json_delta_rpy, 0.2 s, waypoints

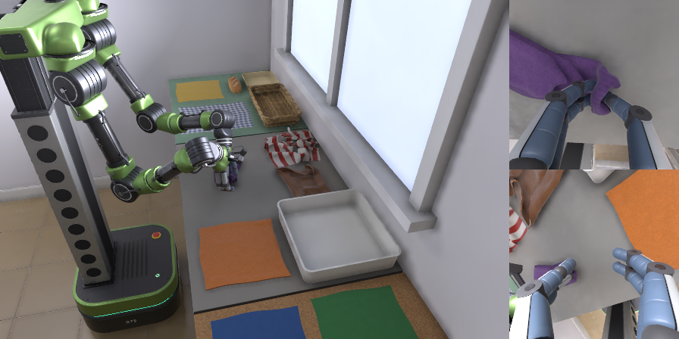R 507 -333 152, 32 13 -94, -47 -84 -27, 53, tips 0 -35 145, 12 35 146, -12 34 146. L 508 -174 45, 1 7 -100, -13 -99 -7, 0, tips 0 13 146, 12 -5 148, -12 -4 147. Base. Camera 357 -1368 975, 17 78 -60, 97 -22 -1

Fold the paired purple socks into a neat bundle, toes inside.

{"right": {"position": {"x": -0.1, "y": 0.1, "z": 0.0}, "thumb": {"thumb_x": 0.0, "thumb_y": -0.1, "thumb_z": 0.0}, "index": {"index_x": 0.0, "index_y": 0.2, "index_z": 0.0}, "middle": {"middle_x": 0.0, "middle_y": -0.1, "middle_z": -0.1}}, "left": {"position": {"x": 6.3, "y": 28.6, "z": 26.0}, "rotation": {"roll": -13.5, "pitch": 2.0, "yaw": -1.3}, "thumb": {"thumb_x": 0.0, "thumb_y": -16.7, "thumb_z": -7.6}, "index": {"index_x": 0.0, "index_y": 13.7, "index_z": -6.1}, "middle": {"middle_x": 0.0, "middle_y": 12.8, "middle_z": -5.9}}, "base": {"forward": 0.0, "left": 0.1, "turn_left": 0.0}}
